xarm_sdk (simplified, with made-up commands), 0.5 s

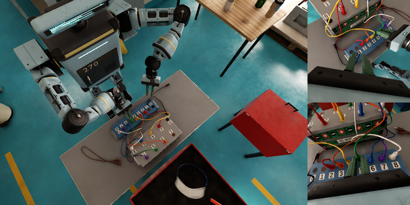R 400 -34 94, 78 1 -62, 2 -100 2, 11. L 367 154 190, 36 -41 -84, -76 -65 -1, 20. Base. Camera 734 -132 1149, -29 26 -92, 63 77 2
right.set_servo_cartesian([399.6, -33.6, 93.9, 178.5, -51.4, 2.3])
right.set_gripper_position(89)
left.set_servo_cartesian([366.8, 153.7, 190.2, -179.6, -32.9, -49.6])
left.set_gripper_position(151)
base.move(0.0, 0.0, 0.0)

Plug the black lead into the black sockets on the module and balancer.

right.set_servo_cartesian([400.1, -33.6, 86.2, 178.7, -51.7, 2.3])
right.set_gripper_position(0)
left.set_servo_cartesian([366.8, 156.6, 189.5, -180.0, -32.3, -46.1])
base.move(0.1, 0.0, 0.0)
